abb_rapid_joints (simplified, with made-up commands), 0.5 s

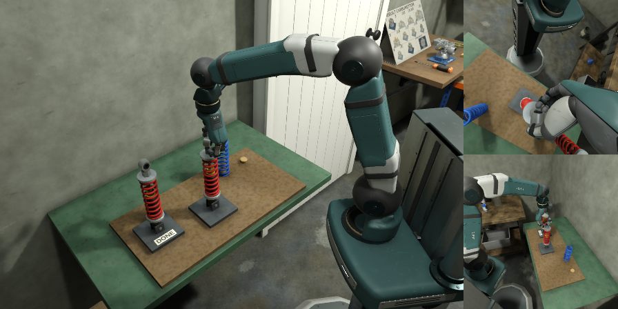R joints 31 12 98 70 -147, 450 -270 300, 27 -54 -80, -35 72 -60, 35, tips 15 22 125, 21 71 125, 4 72 125. Torso joints 609. Base. Camera 477 624 928, -8 -79 -60, -99 12 -2
MoveAbsJ [31.0,11.7,97.8,70.3,-146.9], v10, fine, tool0;
g_MoveTo 35.1;
Set_thumb [15.3,21.5,124.7];
Set_index [21.5,71.4,125.1];
Set_middle [4.0,71.9,125.1];
Set_torso [609.4];
Set_base [0.0,0.0,0.0];

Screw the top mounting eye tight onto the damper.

MoveAbsJ [32.4,10.1,100.0,69.7,-170.7], v20, fine, tool0;
g_MoveTo 35.3;
Set_thumb [15.2,21.3,123.9];
Set_index [21.4,71.5,125.1];
Set_middle [4.0,72.0,125.0];
